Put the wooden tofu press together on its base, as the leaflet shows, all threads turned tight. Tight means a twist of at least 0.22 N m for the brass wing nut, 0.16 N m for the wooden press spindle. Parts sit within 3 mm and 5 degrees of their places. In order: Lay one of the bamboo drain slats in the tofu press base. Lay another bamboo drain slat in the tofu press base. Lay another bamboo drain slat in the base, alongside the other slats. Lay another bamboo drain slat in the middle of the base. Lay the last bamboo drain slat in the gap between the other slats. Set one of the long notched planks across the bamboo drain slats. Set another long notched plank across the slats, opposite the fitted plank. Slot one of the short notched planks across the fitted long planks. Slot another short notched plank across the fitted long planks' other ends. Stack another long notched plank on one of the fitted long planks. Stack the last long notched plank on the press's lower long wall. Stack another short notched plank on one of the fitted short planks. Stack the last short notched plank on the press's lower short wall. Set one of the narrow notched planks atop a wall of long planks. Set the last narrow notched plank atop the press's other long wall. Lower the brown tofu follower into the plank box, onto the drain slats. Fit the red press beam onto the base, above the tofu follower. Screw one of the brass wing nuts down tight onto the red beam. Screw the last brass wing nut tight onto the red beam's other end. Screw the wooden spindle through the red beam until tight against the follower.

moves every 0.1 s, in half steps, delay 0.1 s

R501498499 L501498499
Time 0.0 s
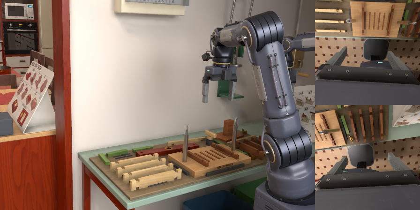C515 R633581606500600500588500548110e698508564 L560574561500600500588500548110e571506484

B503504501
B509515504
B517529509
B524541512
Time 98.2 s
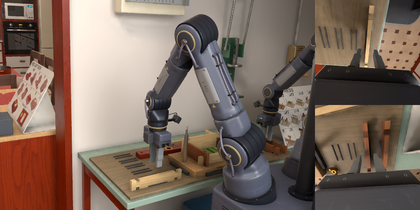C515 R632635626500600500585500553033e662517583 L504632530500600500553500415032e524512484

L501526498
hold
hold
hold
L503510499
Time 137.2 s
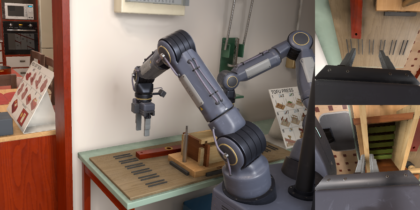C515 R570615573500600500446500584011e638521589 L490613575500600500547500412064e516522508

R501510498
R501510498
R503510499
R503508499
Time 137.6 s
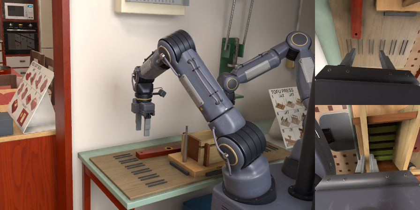C515 R569617573500600500447500585011e637522590 L490613575500600500547500412064e516522508

R501508498
R501510498
R501508498499500502511
hold
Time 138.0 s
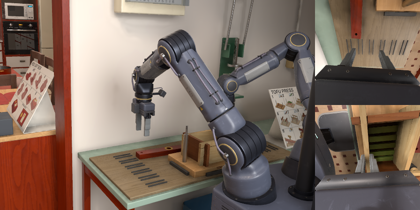C515 R569619573500600500447500585011e636523590 L490613575500600500547500412064e516522508

R501502498500500500500
hold
hold
hold
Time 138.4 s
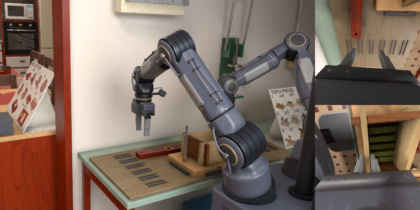C515 R569620573500600500447500585022e636523591 L490614575500600500547500412064e516522508

R503498499
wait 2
R501480498e509500501
R502456501
R504428509
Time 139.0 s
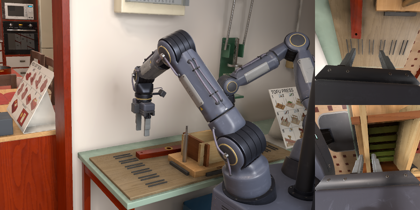C515 R569617573499600500446500584022e638522590 L490614575500600500547500412064e516522508

R508408524500500500505
R517410551500498500500
R525432580500496500509
R530464605500494500500
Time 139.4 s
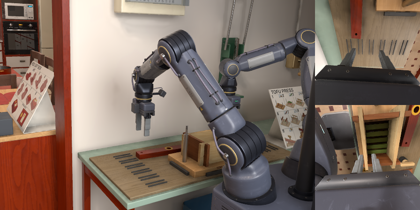C515 R572600581499600500446500584031e648518586 L490613575500600500547500412064e516522508

R534490614500494500504
R538506624501494498500
R539512622501494498505e519528533
R535512620e515532536
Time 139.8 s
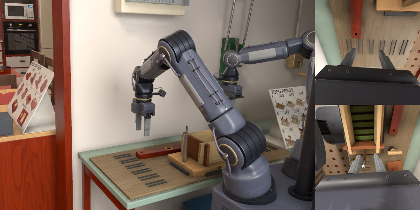C515 R578598605500600500442500582040e654522591 L490613575500600500547500412064e516522508

R535512617500496500504
R535514620502494501500
R537514621502494501504
R535512620503494499500
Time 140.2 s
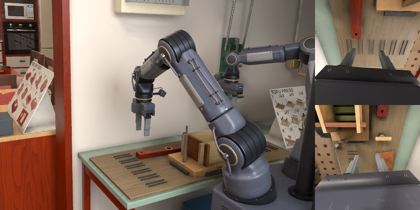C515 R586601630499600499439500579048e656529598 L490613575500600500547500412064e516522508

R534514619503494499504
R534524614501494498500
R532536603500496500500
R524558584502496501500
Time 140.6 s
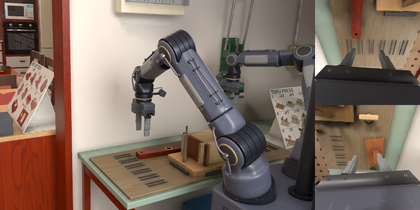C515 R593605655500600499436501577052e652539606 L490613575500600500547500412064e516522508

R516574553
R509570527e498544525
R504550509503500499503
R498524499
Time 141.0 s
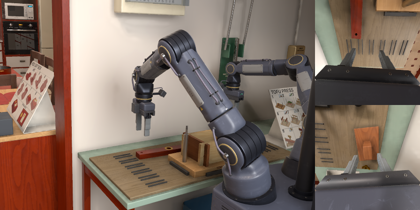C515 R596620665500600500435500576052e652548611 L490613575500600500547500412064e516522508

hold
hold
R501498498
hold
